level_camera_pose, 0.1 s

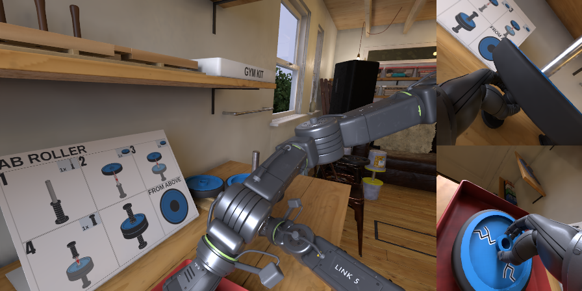R -37 350 249, 1 100 0, -88 1 -47, 31, tips 14 17 104, 21 61 105, 6 60 105, -8 36 47, -18 35 42. L 108 327 602, 8 9 99, 99 -7 -8, 25, tips 13 -20 104, 21 -56 105, 6 -58 105, -9 -36 47, -18 -35 43. Base. Camera 1208, 0 23 97, 100 -2 0
R491588312501600500412501453031t500500500i500500500m500500500r500500500l500500500 L527582400508509599599493492025t500500500i500500500m500500500r500500500l500500500 B500500500

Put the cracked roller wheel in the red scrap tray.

R491588312500600500412500453030t500499500r500499501 L527582400508510599599493492010t502468487i497518493m499515494
